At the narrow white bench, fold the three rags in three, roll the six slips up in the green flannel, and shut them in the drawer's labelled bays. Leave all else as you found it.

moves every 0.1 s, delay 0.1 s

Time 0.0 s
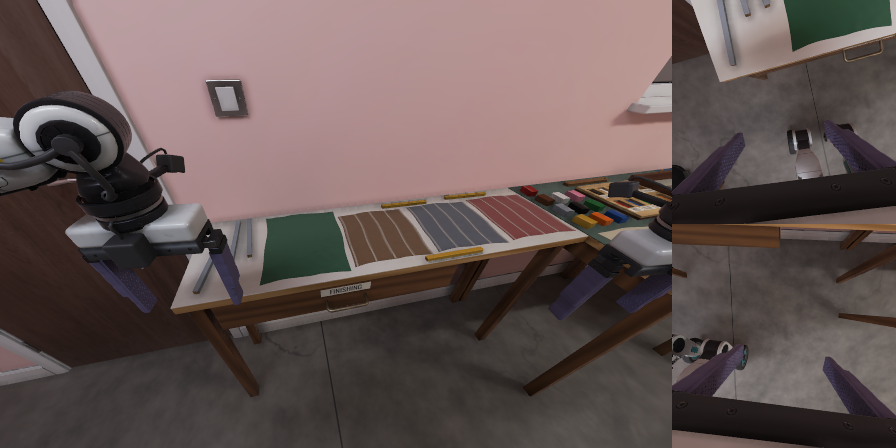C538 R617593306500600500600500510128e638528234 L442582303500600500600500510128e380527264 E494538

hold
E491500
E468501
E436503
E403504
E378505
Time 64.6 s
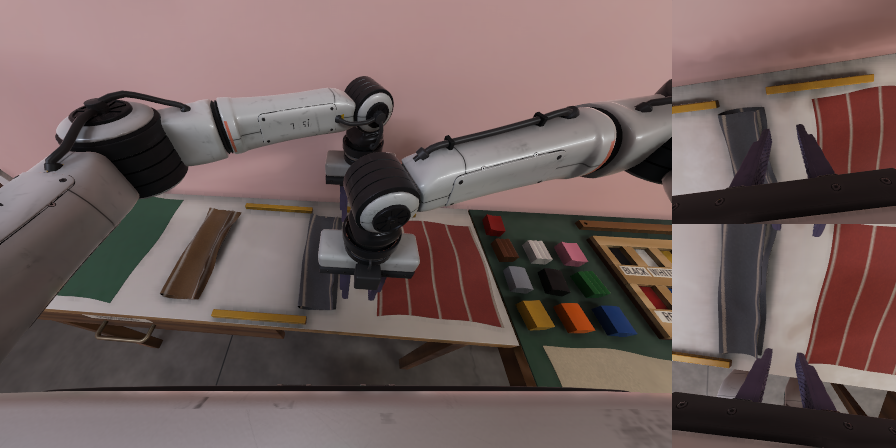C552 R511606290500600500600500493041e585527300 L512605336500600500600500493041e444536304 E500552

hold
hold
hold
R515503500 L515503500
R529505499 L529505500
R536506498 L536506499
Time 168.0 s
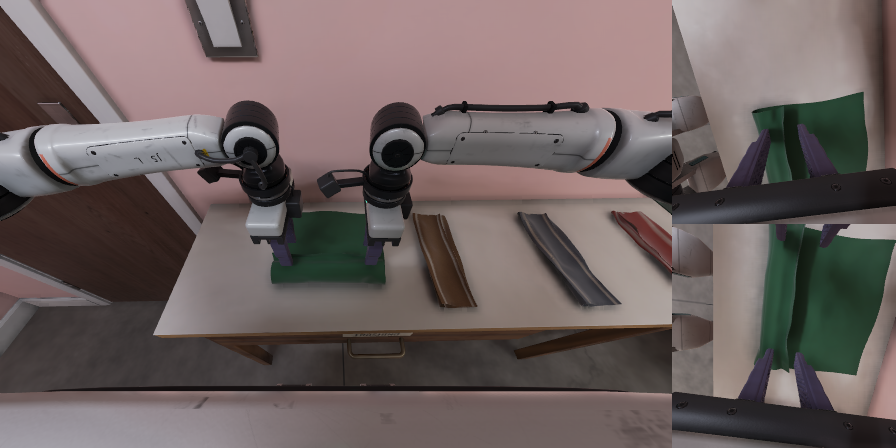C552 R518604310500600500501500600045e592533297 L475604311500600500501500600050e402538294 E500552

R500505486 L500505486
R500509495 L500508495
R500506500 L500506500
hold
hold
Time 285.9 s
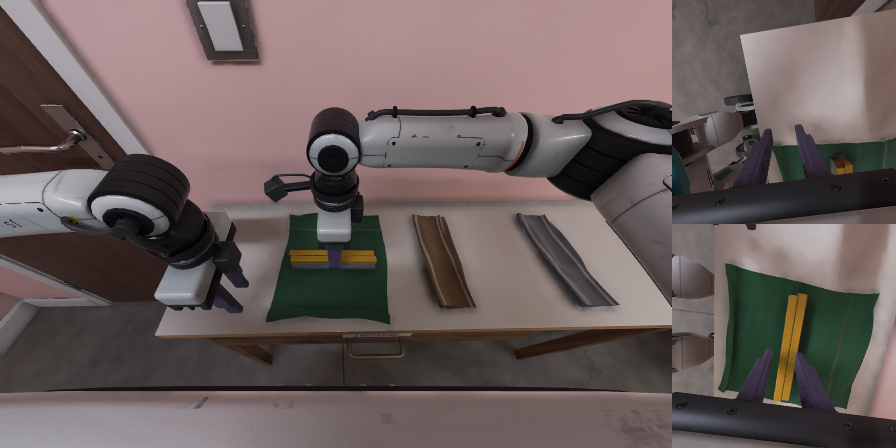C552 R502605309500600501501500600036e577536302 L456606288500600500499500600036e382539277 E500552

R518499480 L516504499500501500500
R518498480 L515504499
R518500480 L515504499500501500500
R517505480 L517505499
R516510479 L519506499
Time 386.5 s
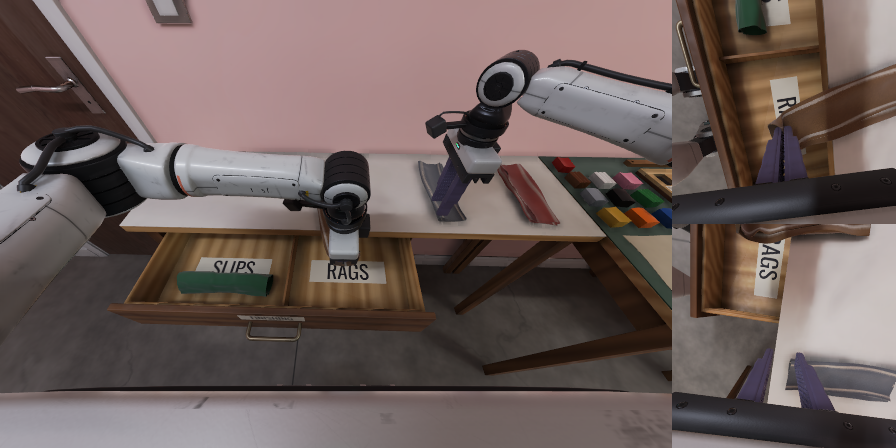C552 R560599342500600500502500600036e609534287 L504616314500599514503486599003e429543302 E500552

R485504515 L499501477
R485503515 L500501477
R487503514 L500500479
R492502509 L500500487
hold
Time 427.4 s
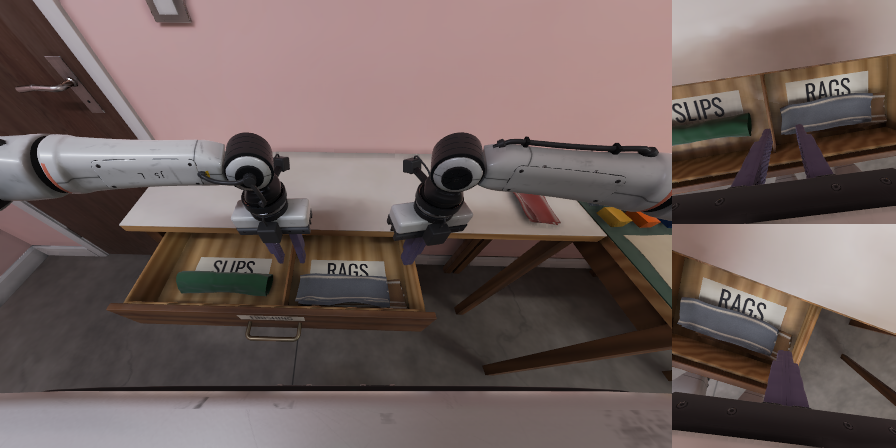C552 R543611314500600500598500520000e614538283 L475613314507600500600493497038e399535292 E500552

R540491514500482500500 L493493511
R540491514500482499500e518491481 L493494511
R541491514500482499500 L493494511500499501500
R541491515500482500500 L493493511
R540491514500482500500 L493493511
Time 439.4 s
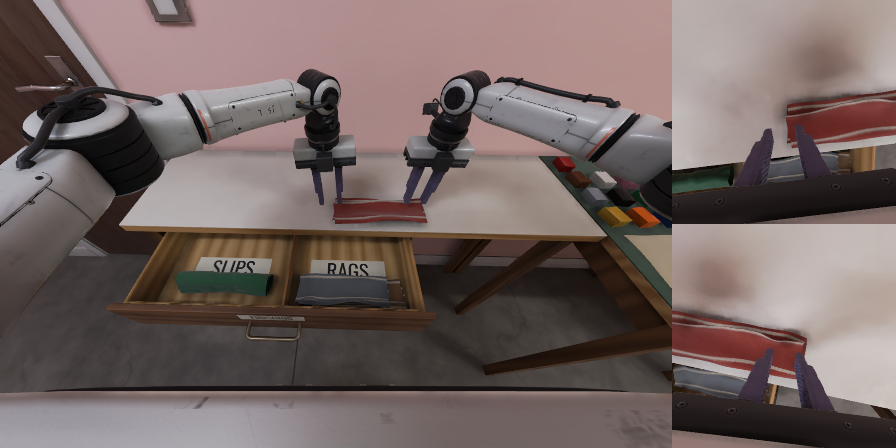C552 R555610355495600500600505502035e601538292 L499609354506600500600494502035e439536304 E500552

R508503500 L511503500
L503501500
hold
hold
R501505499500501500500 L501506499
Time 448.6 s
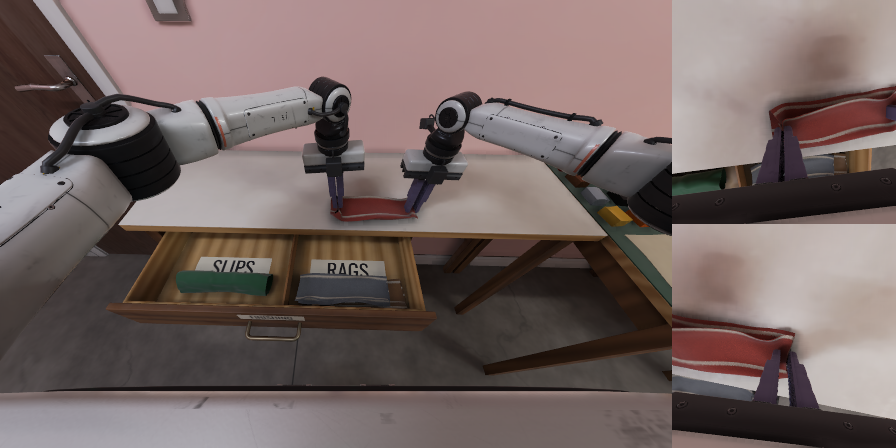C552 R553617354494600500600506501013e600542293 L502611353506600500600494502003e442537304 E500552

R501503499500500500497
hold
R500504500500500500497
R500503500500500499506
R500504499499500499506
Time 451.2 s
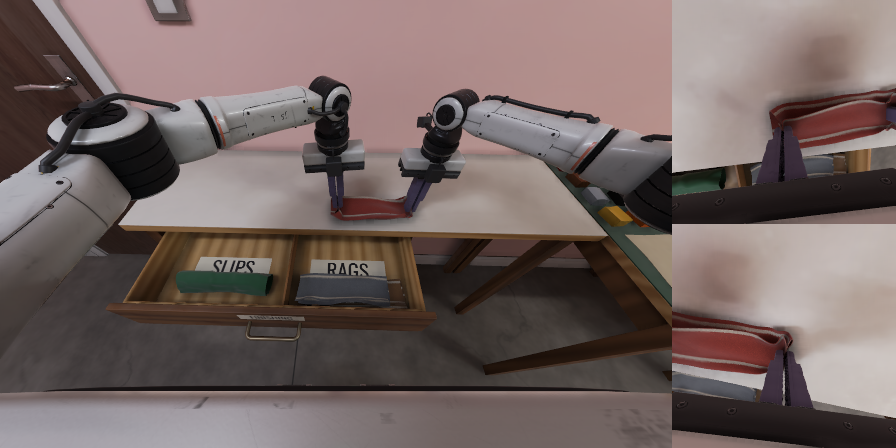C552 R551616354494600500600506502005e599541293 L502611353506600500600494502003e441537304 E500552

R500490499e501494500 L498498500
R500489499 L498495500
R500489499500501500500 L498495499
R499491498 L496496499
R497492497 L495495498500501500500
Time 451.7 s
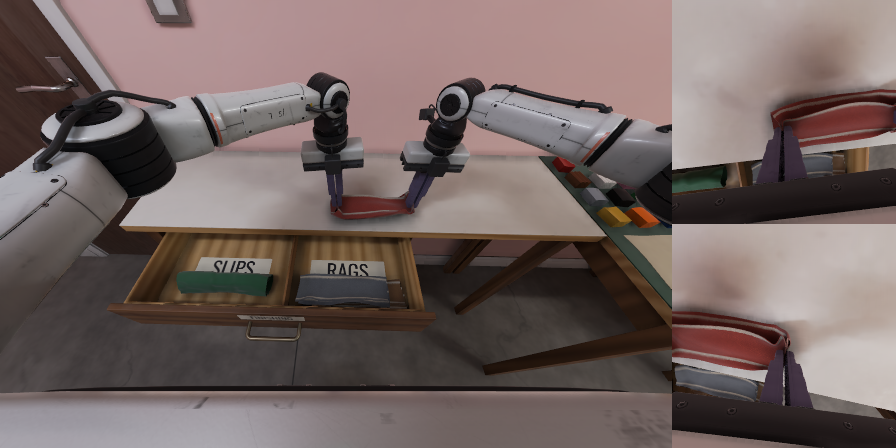C552 R551611354494600500600506503004e600539293 L501609353506600500600494503003e440536304 E500552

R496493497 L495494497
R497493497 L495494498
hold
hold
R500500500
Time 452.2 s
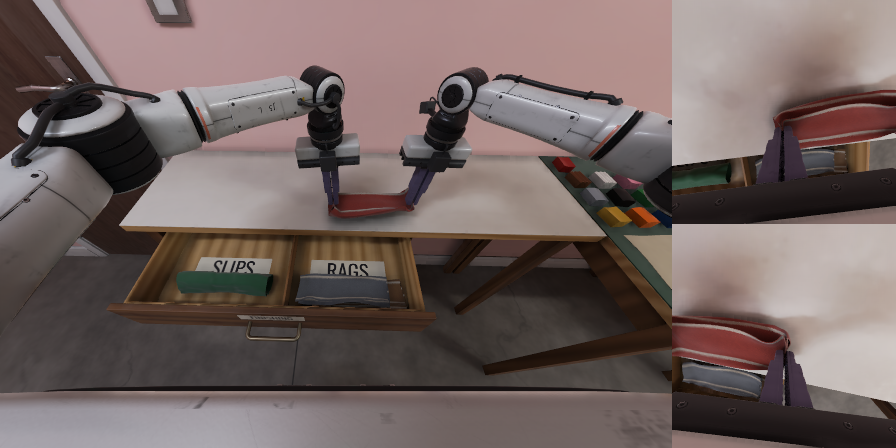C552 R550607352494600500600506502004e600537293 L499607352507600500600493502003e437534304 E500552

hold
R500499499 L499500499
R498498493 L497498493
R495496486500501500500 L494496487
R493495483 L492495485500501501500
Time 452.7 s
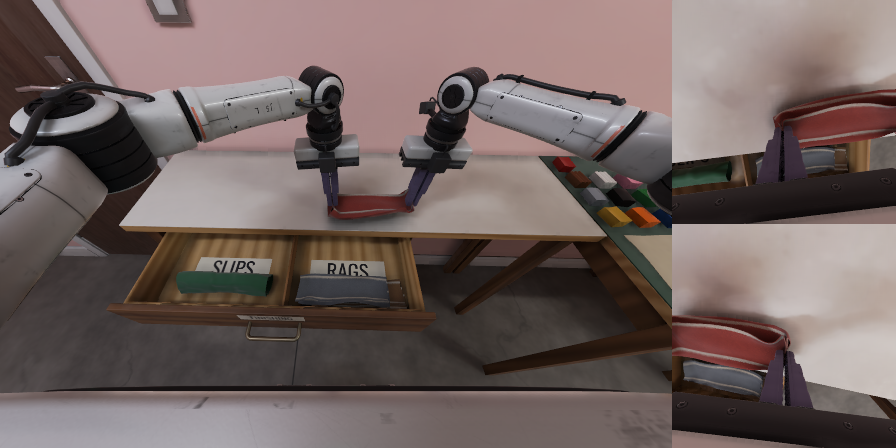C552 R548606349494600500600506502004e602537292 L498606349507600500600493502003e434534304 E500552

R493495483 L492496484
R493496484 L493496484
R493496483 L492496483
R490498476500501500500 L490498478500501500500
R488501470 L488501472
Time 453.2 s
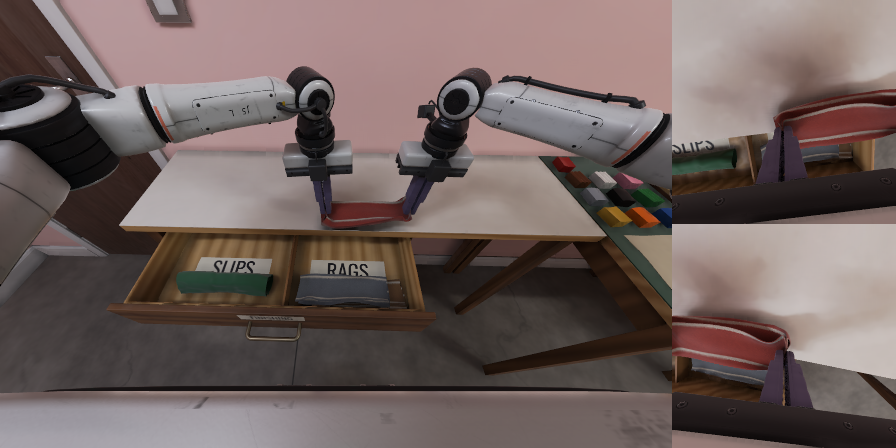C552 R544604339494600501600506501004e605536290 L493604339506600501600494500003e424532302 E500552

R487503467499501500500e507498495 L486502469499501500500
R487504468499501500500 L486503470499501500500
R489509473500501500500 L488510475500501500500
R491516478501501500500 L490516480501501500500
R491518481502501500500 L491518482502501500500
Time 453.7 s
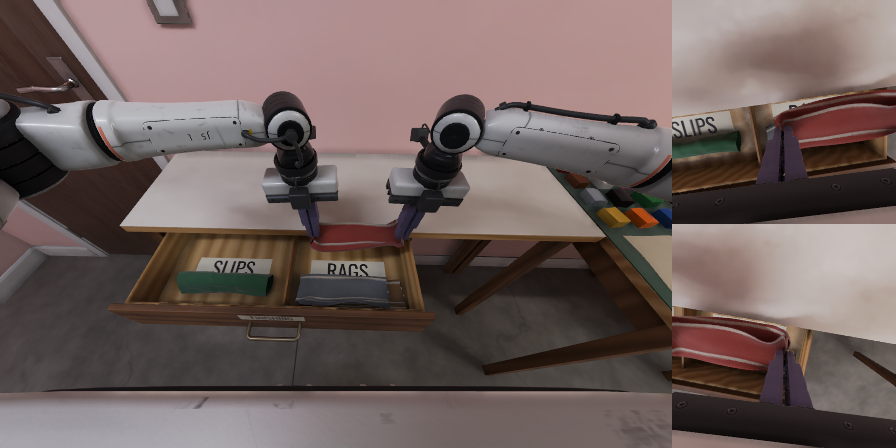C552 R537609323494600502600506499004e608538287 L487609325506600502600494498003e412533299 E500552

R492519482502501500500 L492519484502501500500
R495523489502501500500 L494523491502501501500
R498528497503500500500 L497527498503500500500
R498529502503500500500 L498529501503500500500
R498528503503500500500 L497528503504500500500
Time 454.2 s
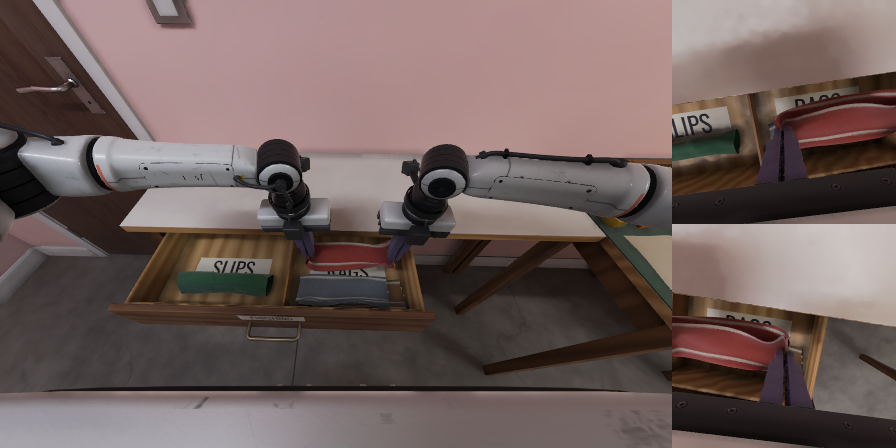C552 R534622318494600507600506498004e608545287 L484622320506600506600494497003e408540297 E500552

R499523507504500499500e498508501 L498523507504500500500
R500518511504500500500e497505502 L500518511504500500500e504505501
R501515514504500500500 L500516514503500500500
R501515513503500500500 L501514514503500500500
R500513512503500500500 L500513512503500500500
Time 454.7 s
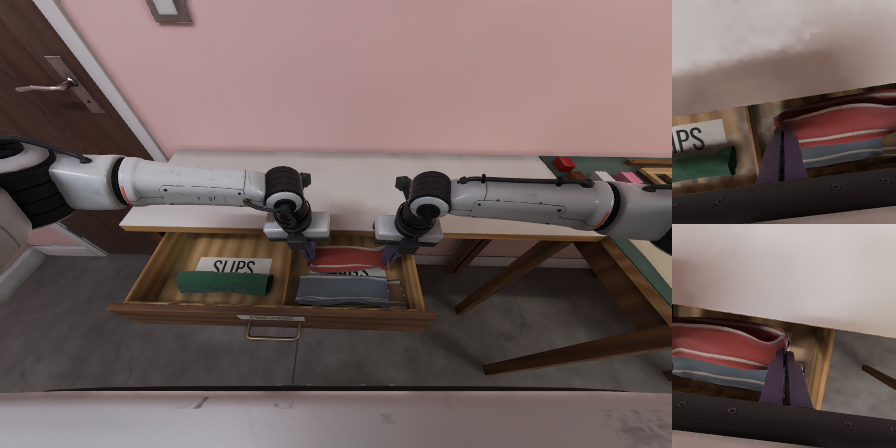C552 R534632323494599513600506498004e606548287 L484631326506599512600494496003e410542297 E500552

R500511511 L500511511503500500500
R501510510502500500500 L500510510502500500500
R501510509502500500500 L500510509502500500500
R501512506 L499511507
R501513503501500499500 L499513503
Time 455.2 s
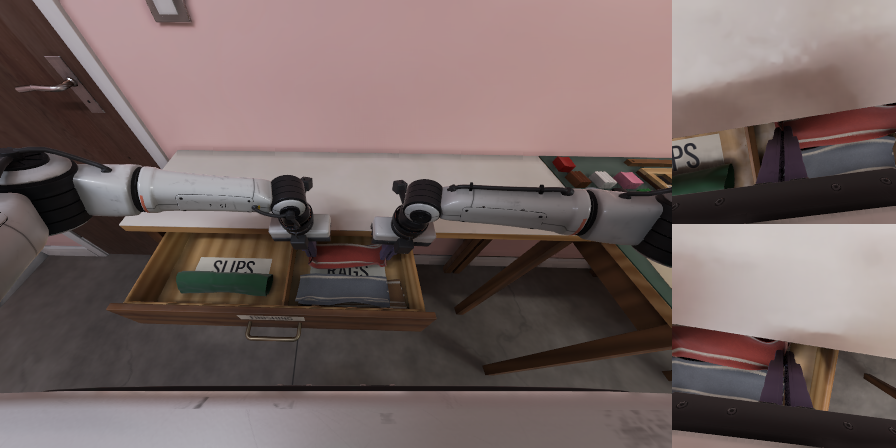C552 R534638329494598516600506498004e605551288 L484637331507598516600494496003e412546298 E500552

R500513501 L499514501
R500513500 L499513501501500500500
R501511500 L500511501
R501509501 L500510500
R501509500 L499509500
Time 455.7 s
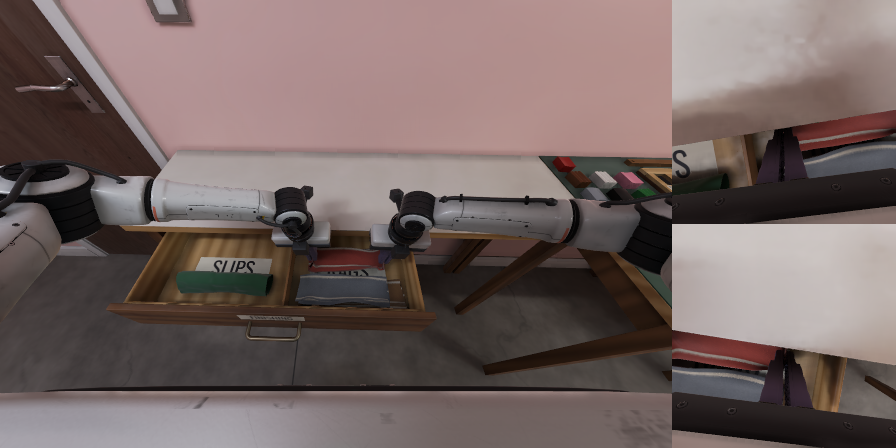C552 R535645330495598517600506498004e603555288 L484645332507598517600494496003e413550297 E500552

R501509500 L499508500
R501505500 L500505500
hold
hold
R500501500500500500526 L499500500500500500527
L499501500
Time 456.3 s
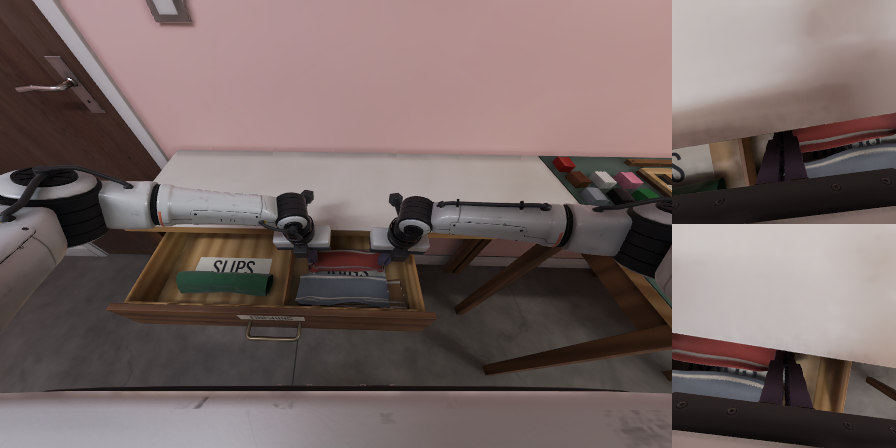C552 R535647330495598517600506498005e603556288 L484647332507598517600494496003e414552297 E500552

R501501500
L499501500
R501501500 L499500500
R502500500 L498500500
R503500500 L497500500
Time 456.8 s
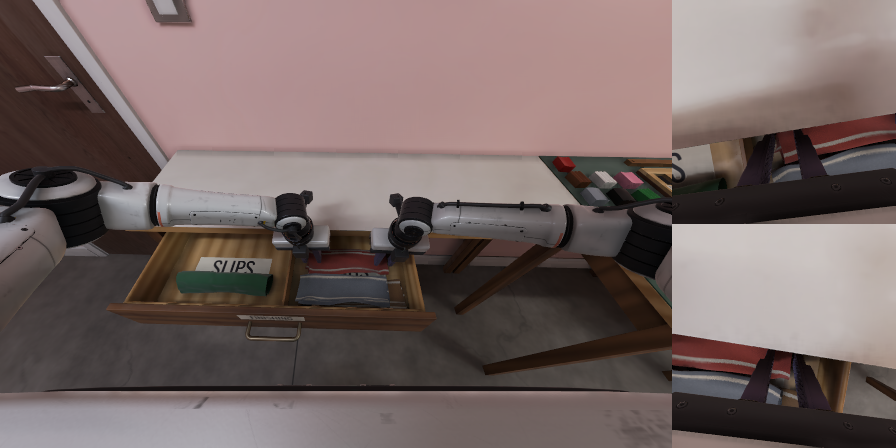C552 R535648330495598517600506498031e603556287 L483648332507598517600494496030e413552297 E500552

R503500500 L497500500
R503500500 L497500500
R503500500 L497500500
R503500500e502496500 L497500500
R502500500 L497500500
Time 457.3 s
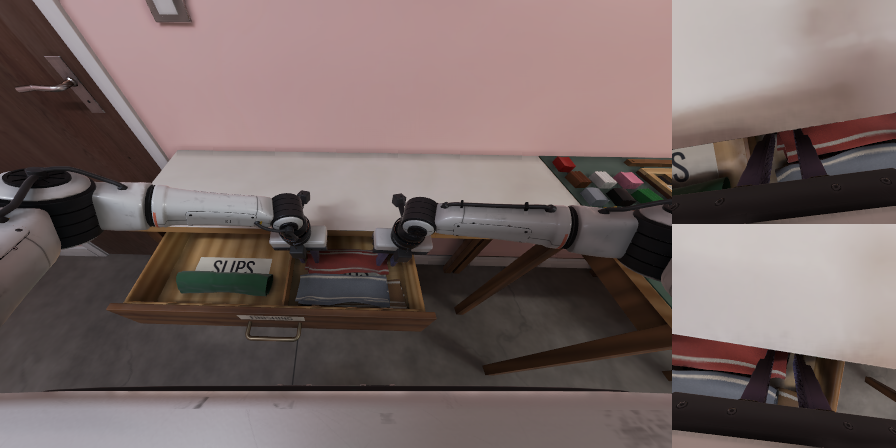C552 R537648330495598517600506498031e604556287 L481648332507598517600494496030e412551296 E500552

R502499500 L498500500
L499499500
R501499500
hold
hold
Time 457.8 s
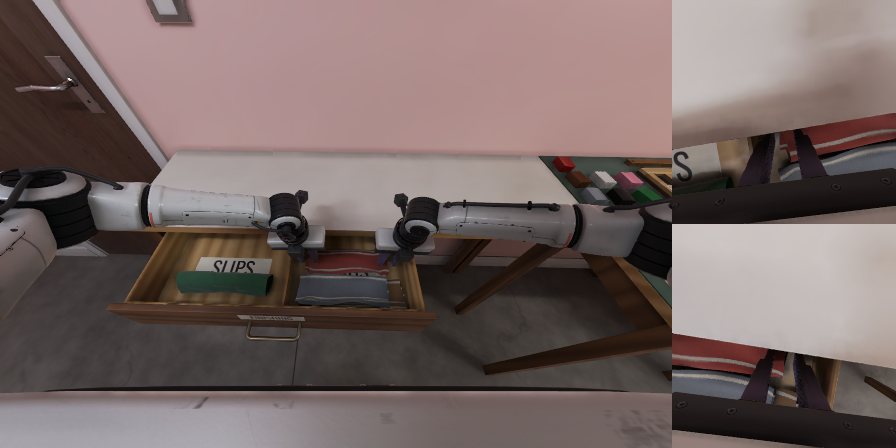C552 R538648329495598517600506498031e605555287 L480647332507598517600494496030e411551296 E500552

hold
R500495499 L500495499
R499490498 L500490499
R499488498 L501488499
R499488498 L501487498
R499482496 L500482495
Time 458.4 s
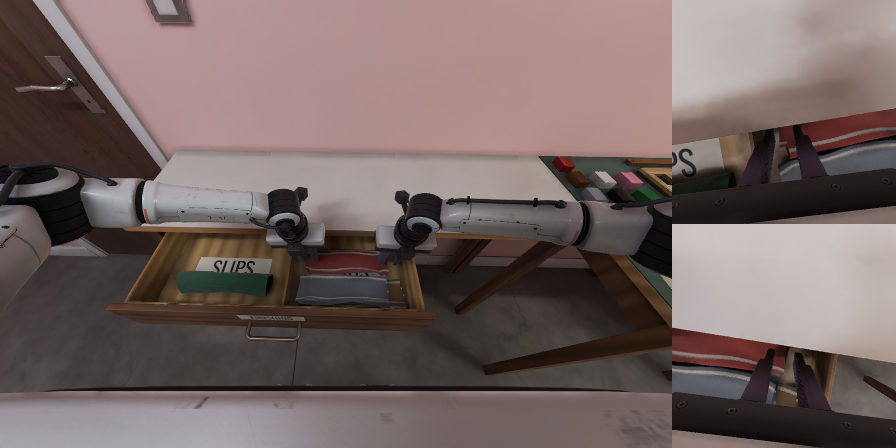C552 R538644329495598517600506498031e606554286 L481644331507598517600494496030e410549296 E500552

R499476493 L500477493499500500500
R499474491499500500500 L501474492
R500475491498500500500 L500474491499500501500
R500475488498500500500e507486498 L498475487498499501500
R501475484498500500500e506485498 L498475484497500500500
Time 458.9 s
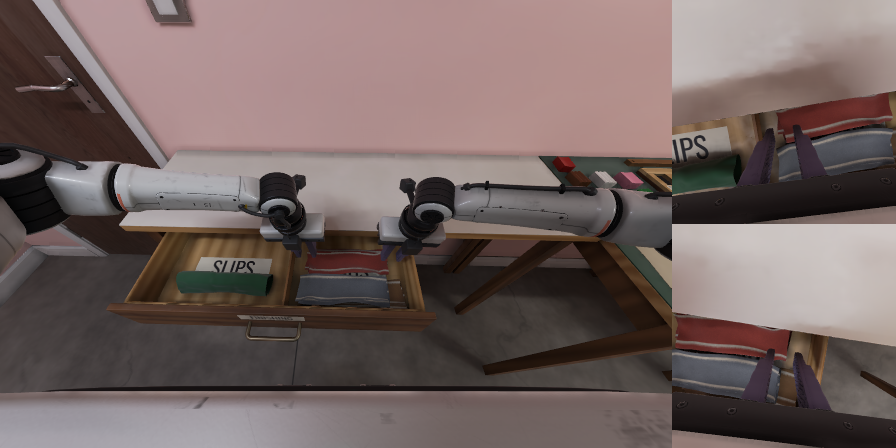C552 R537630324494599516600506498031e609547285 L481630327506599516600494496030e407542296 E500552

R503475481497500500500 L497475482497500500500
R503476482497500500500 L496476482497500500500
R504480482497500500500 L495480482497500500500
R506484481496500500500 L493484482497500500500
R507486481496500500500 L492486481496500500500
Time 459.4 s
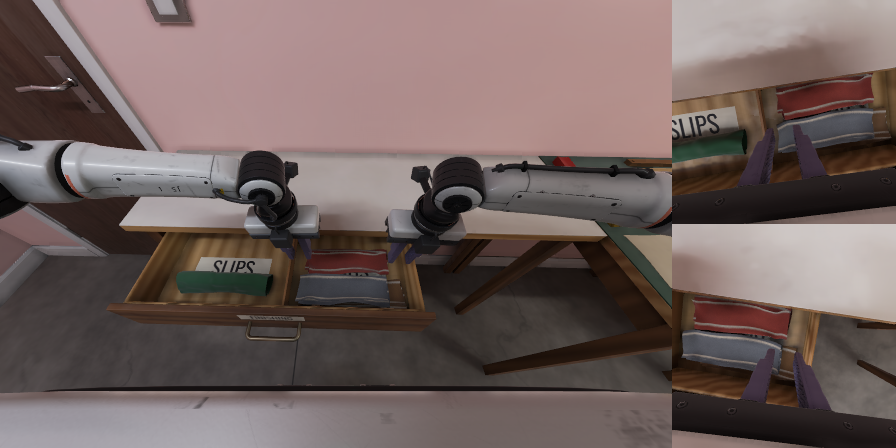C552 R539618314494599511600506498031e614541282 L478618317507599511600494497030e401536293 E500552

R507488483496500500500 L492487483496500500500
R504492490 L495493490
hold
L500500500
R500501500
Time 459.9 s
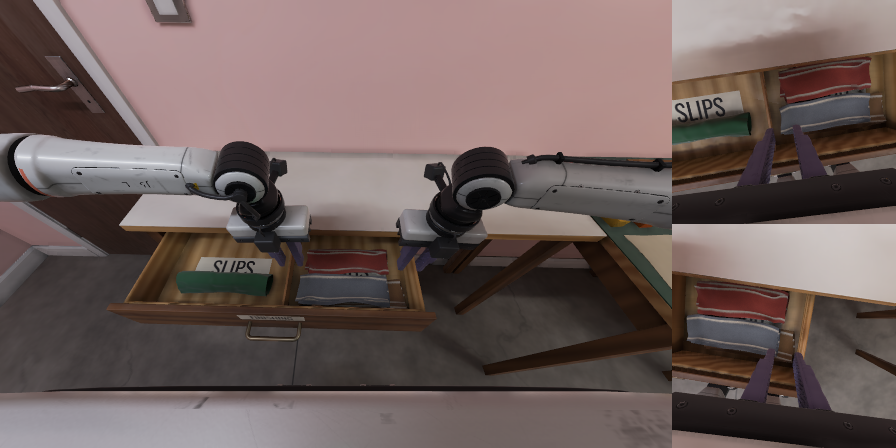C552 R541613309494600507600506497031e616540280 L476613311507600507600494497030e398534292 E500552

R501499499 L499500497
R504494496 L494500482499500501500
R508487494 L489500466498500502500
R509484493500500499500 L486500459498500503500
R509484492 L486501458498500503500
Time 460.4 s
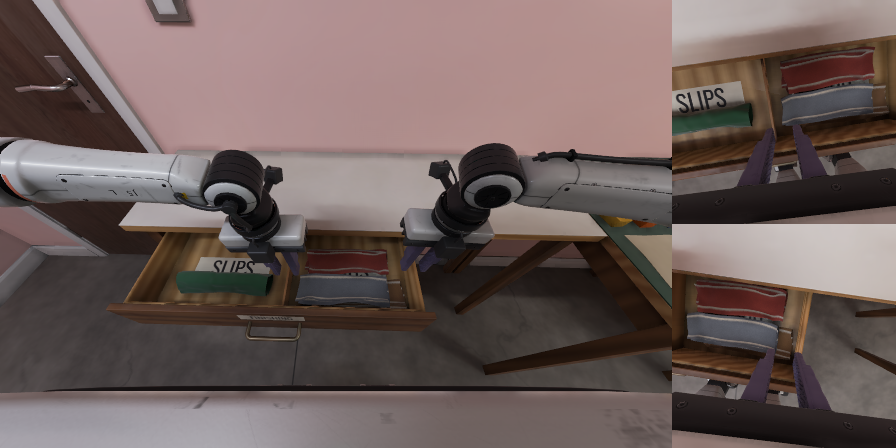C552 R544610307494600507600506497031e619537277 L472613301505600505600495497030e395534289 E500552

R510485493500500499500 L488505461497500502500e492499495
R511485494 L490509463497500502500e495501497
R511484495500500499500 L490510464497500502500e499504498
R511484494 L491511466497500502500
R511485494500500498500 L493517474
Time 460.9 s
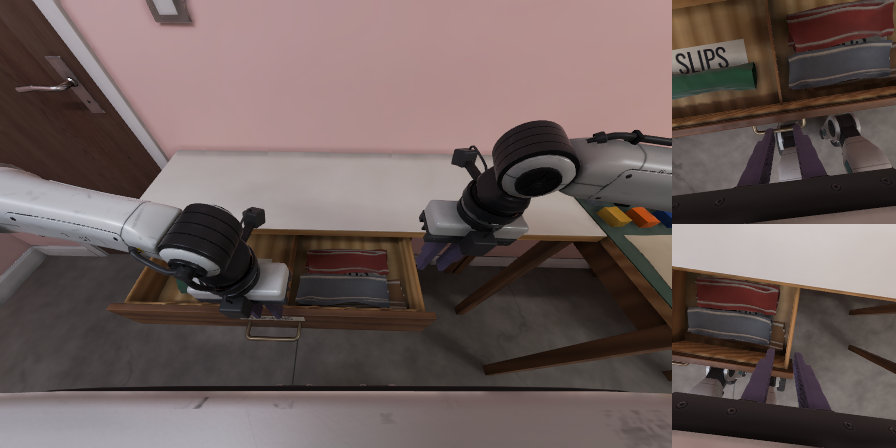C552 R549601303496600507600504498031e623534272 L466617280501600501600499497030e392536287 E500552

R510487495 L495524482498500501500
R510487495499500499500 L496526486
R510487496499500499500 L497526488499500500500
R508490497500500499500 L498526492
R506492497500500499500 L499527497
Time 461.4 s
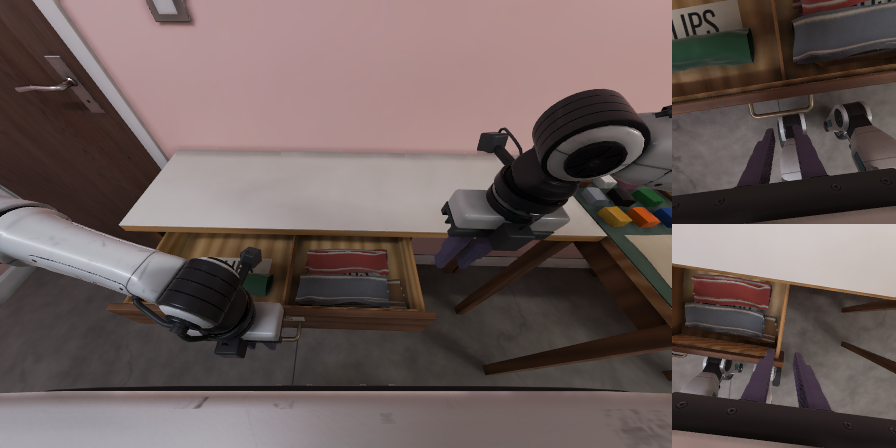C552 R555593301498600507600502498031e626531268 L463630271500600499600500497030e392545286 E500552

R505493497e500493497 L500527500
R505494498500500499500 L501527501
R505494498500500499500 L500527501
R505494498500500499500 L500525500
R503496499 L500515500
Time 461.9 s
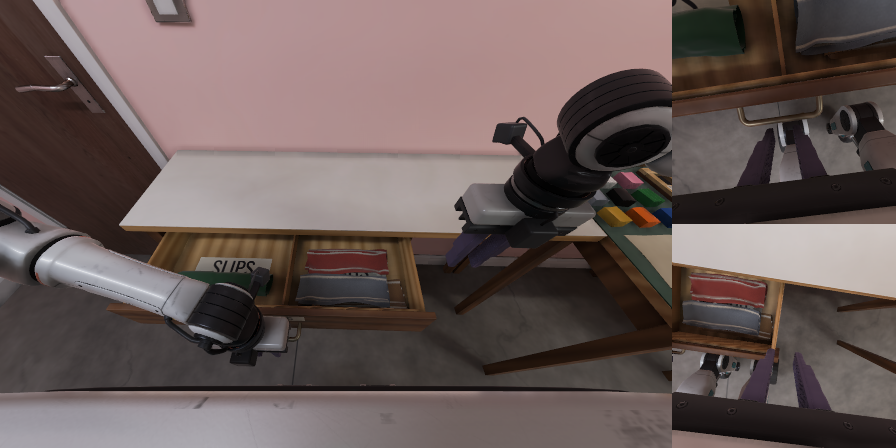C552 R558590299500600507600501497031e627529265 L463645271500600498600500497030e394554285 E500552

R501499499
hold
hold
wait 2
L500500503
L500500505499500500500
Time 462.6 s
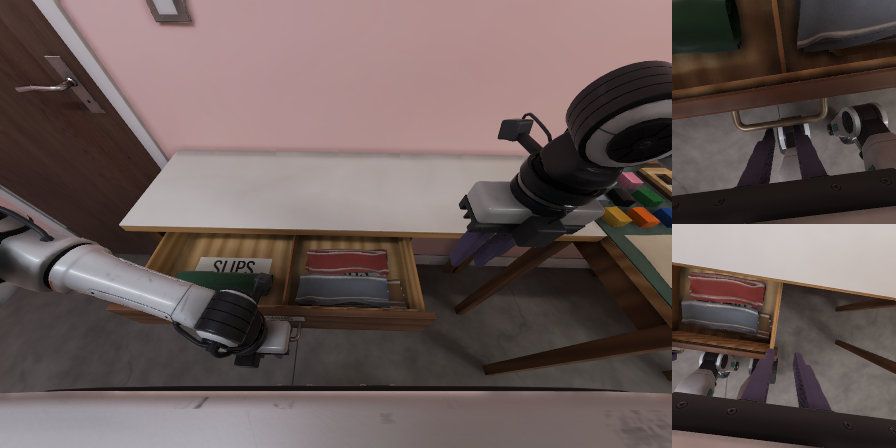C552 R558589299500600507600500497031e628529265 L463647271500600499600500497030e394555285 E500552

L501500505
L500500505500500500500
L500500505
L500500506501500500500
L500500508
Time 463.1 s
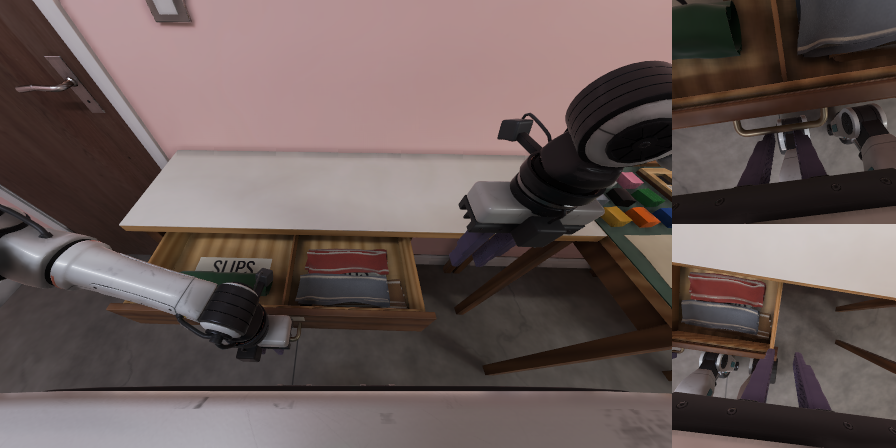C552 R558589299500600507600500497031e628529265 L464648273500600497600500497030e394554286 E500552

L500500510
L500500511502500500500
L500500512
L500500513
L500500515502500500500
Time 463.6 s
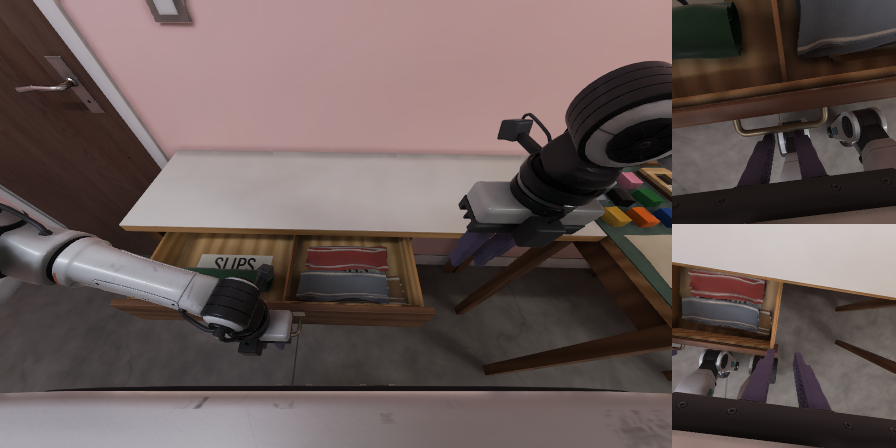C552 R558589299500600507600500498031e628529265 L464648276500600499600500497030e394553286 E500552

L500500516
L500500517
L500500518502500500500
L500500518503501500500
L500500518
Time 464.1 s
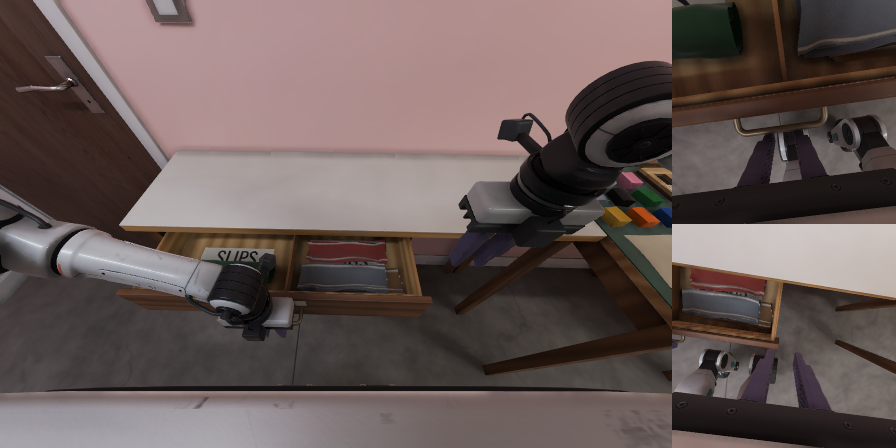C552 R558589299500600507600500498031e627529265 L464648283500600500600500498030e394552287 E500552

L500500518502500500500
L500500518502500500500e503493504
L500500519503500500500e503493504
L500500518e502497502
L500500517
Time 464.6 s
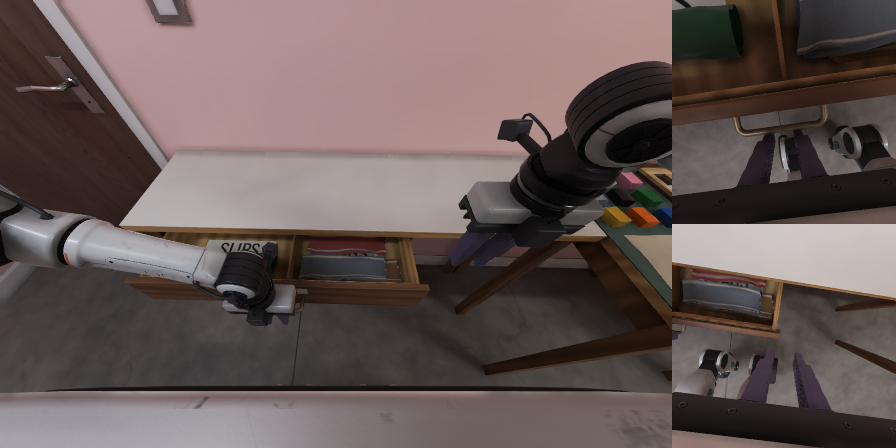C552 R558589299500600507600500497031e627529265 L464648290500600502600500498030e395550288 E500552

L500500516502500500500
L500500516
L500500515502501500500
L500500514
L500500512502500500500
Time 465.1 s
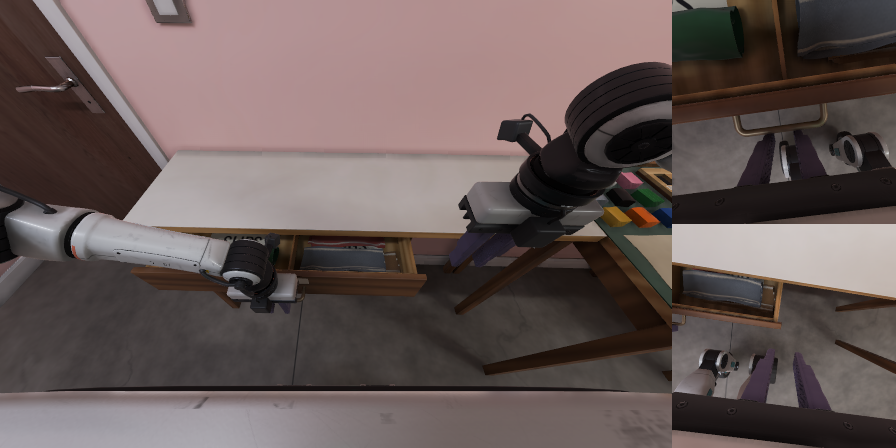C552 R558589299500600507600500498031e628529265 L464648297500600504600500497030e396549289 E500552

L500500510
L500500509
hold
L499500505
hold
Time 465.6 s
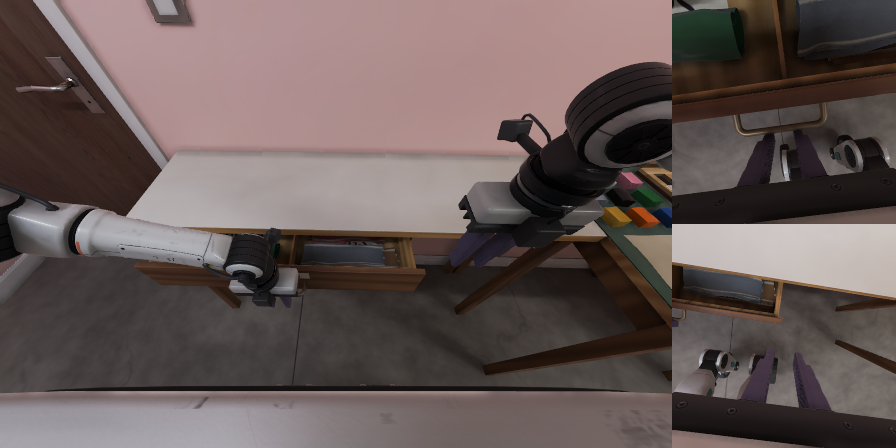C552 R558589299500600507600500497031e628529265 L464648300500600505600500498030e397549289 E500552

hold
L500500506
L500500508
L500500511502501500500
L500500512
L500500513502500500500
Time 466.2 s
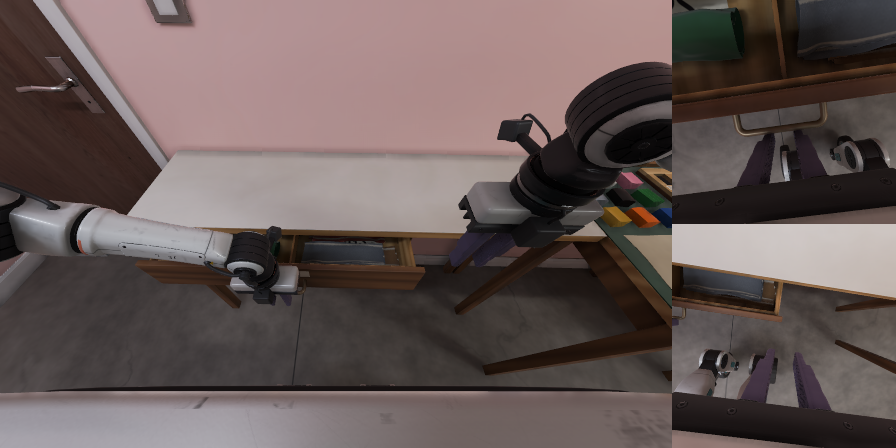C552 R558589299500600507600500497031e628529265 L465648302500600506600500497030e397549289 E500552

L500500514502500500500
L500500516
L500500517502500500500
L500500518
L500500518502500500500
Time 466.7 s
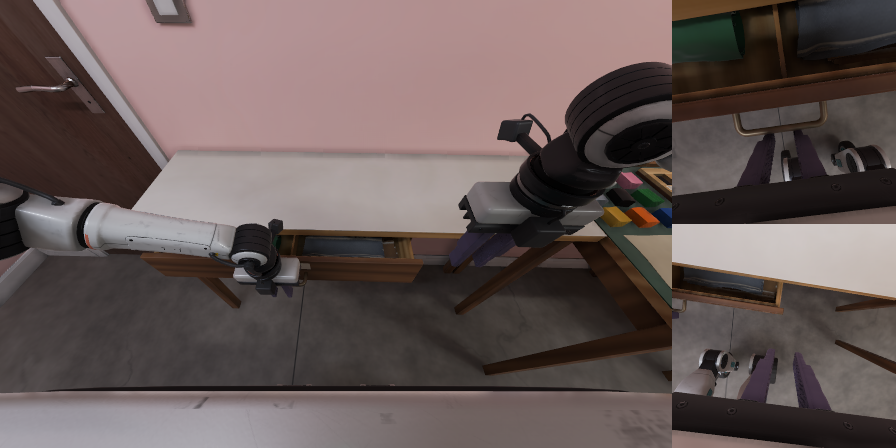C552 R558589299500600507600500497031e627529265 L465648308500600507600500498030e398548290 E500552

L500500518503501500500
L500500518
L500500518502500500500
L500500517502500500500
L500500515
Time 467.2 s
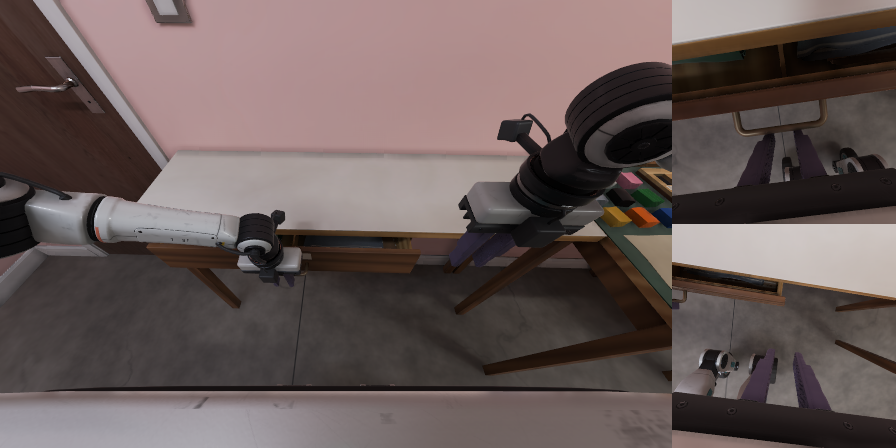C552 R558589299500600507600500498031e628529265 L465648315500600510600500498030e400548291 E500552

L500500516502500500500
L500500515
L500500514502501500500
L500500513
L500500512502500499500
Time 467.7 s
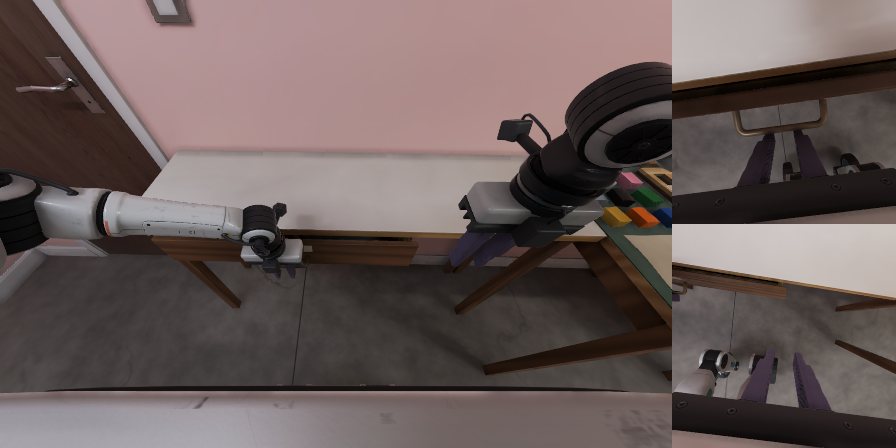C552 R558589299500600507600500498031e628529265 L465648321500599511600500497030e401548292 E500552

L500500511
L499500510
L499500509
L499500508
L500500508502500501500
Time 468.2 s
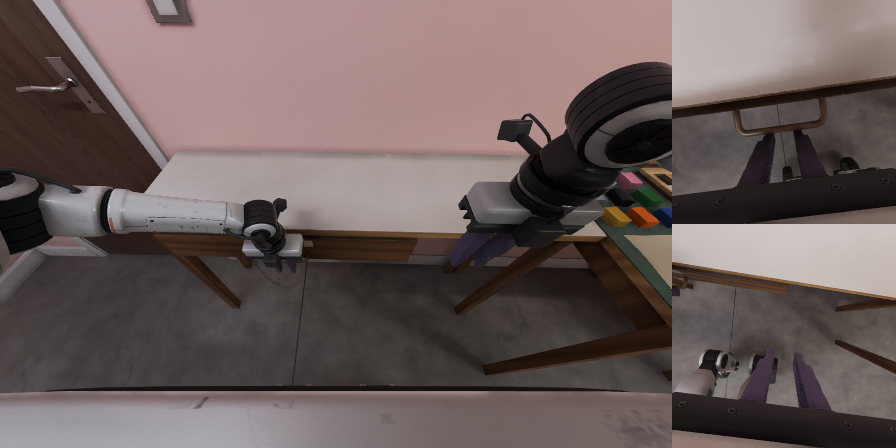C552 R558589299500600507600500498031e627529265 L465648325501599512600500498030e402548292 E500552

L500500508
L499500507
L500500507
L500500507
L500500506
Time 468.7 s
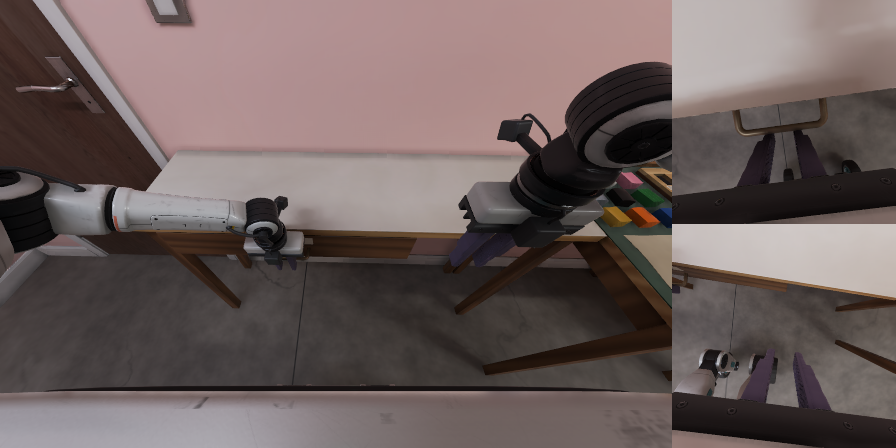C552 R558589299500600507600500497031e628529265 L465648327500599513600500498030e403548293 E500552

L500500506
L499500506
hold
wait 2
L500500507
L500500508
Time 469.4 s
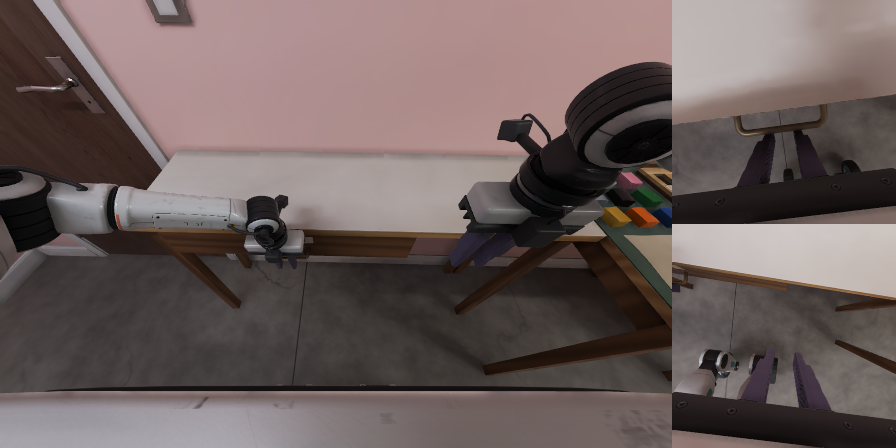C552 R558589299500600507600500498031e628529266 L465648327500599513600500498030e403548293 E500552

hold
L499500509
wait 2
L499500505
L499500501
L499500496
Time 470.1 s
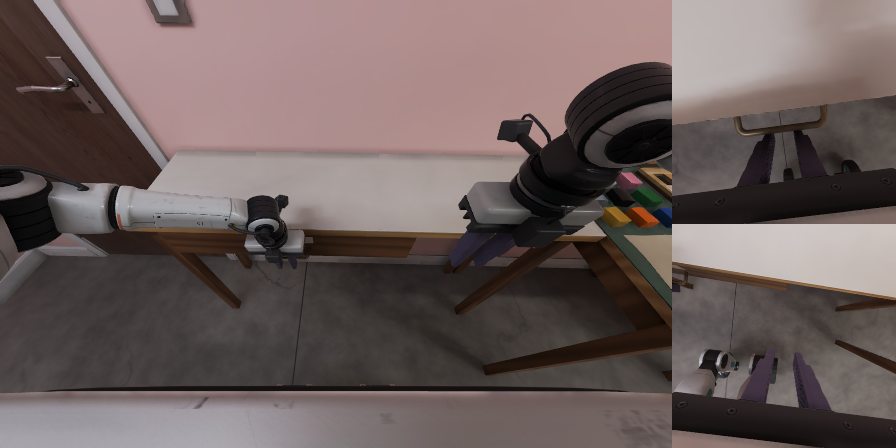C552 R558589299500600507600500498031e628529265 L465648327500599513600500498030e403548293 E500552

L499499491
L498495484
L496490480499501500500
L495488478
L496489479498500500500
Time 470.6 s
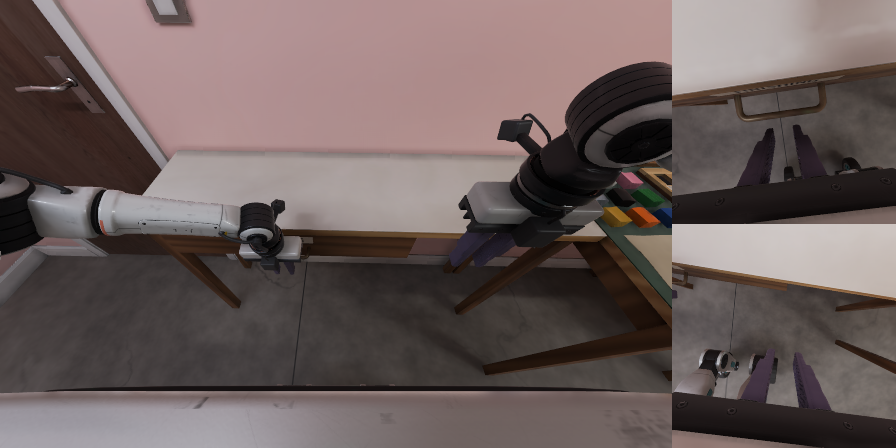C552 R558589299500600507600500498031e628529265 L464645320500599513600500497030e398546290 E500552

L498493487
hold
L500500500500500500500
hold
R500500500500500500540 L499498499500500500540
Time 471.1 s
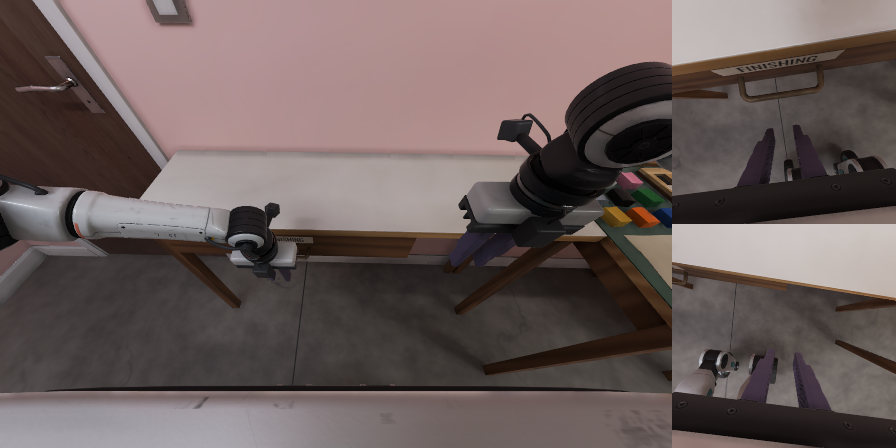C552 R558589299500600507600500497031e628529265 L463643315500599512600500497030e396545289 E500552

R500500500500500500540 L496486494499500500540e495489498
R500500500500500500540 L494473488499500500540
R500500500500500500540 L492467486499500500540
R500500500500500500526 L492467486498500500526
L491468486498500500500
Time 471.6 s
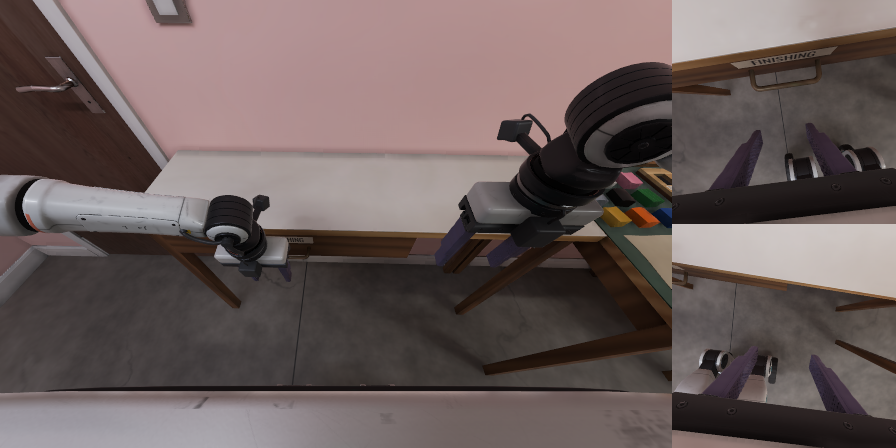C552 R558589299500600507600500497090e628529265 L460629310500599511600500497073e390538286 E500552

L491467486498500500500
L490466489
L490465493
L489465494498500501500
L489465494
